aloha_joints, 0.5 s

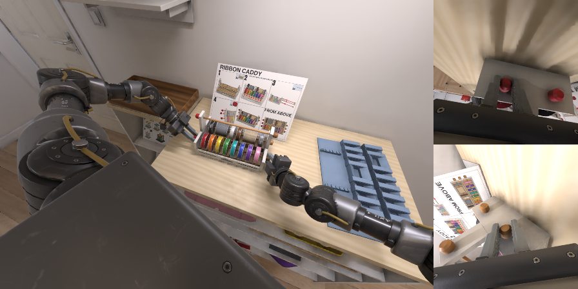R joints 67 8 -109 93 6 -45 4, 559 135 53, 63 62 -46, -47 -17 -87, 21. L joints 61 81 -87 92 -40 33 36, 442 463 55, 24 -67 -71, 94 34 0, 21. Torso joints 753. Base. Head 40 50. Camera 110 49 624, 49 41 -77, 64 -77 0
[1.060, 1.408, -1.512, 1.604, -0.696, 0.578, 0.629, 0.19, 1.161, 0.144, -1.901, 1.630, 0.101, -0.792, 0.073, 0.19, 0.753, 0.000, 0.000, 0.000, 0.697, 0.873]

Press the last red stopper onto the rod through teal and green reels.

[1.059, 1.411, -1.513, 1.604, -0.696, 0.580, 0.626, 0.28, 1.162, 0.147, -1.902, 1.627, 0.099, -0.777, 0.072, 0.30, 0.753, 0.000, 0.000, 0.000, 0.695, 0.873]
